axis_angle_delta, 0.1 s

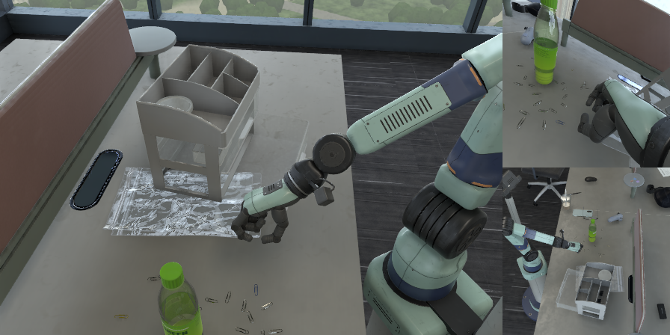R 148 358 107, -17 25 -95, 46 88 15, 7, tips 17 31 107, 18 63 108, 6 43 74, -10 40 66, -21 39 60. Camera -328 595 776, 68 -32 -66, -43 -90 0

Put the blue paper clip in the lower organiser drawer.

position: -1.6 0.7 -4.0; rotation: -0.70 0.48 0.52 7.7; gripper: 0.7; thumb: 0.0 -0.1 0.0; index: 0.0 0.0 0.1; middle: 0.0 0.0 0.0; ring: 0.0 0.0 0.0; little: 0.0 0.0 0.0
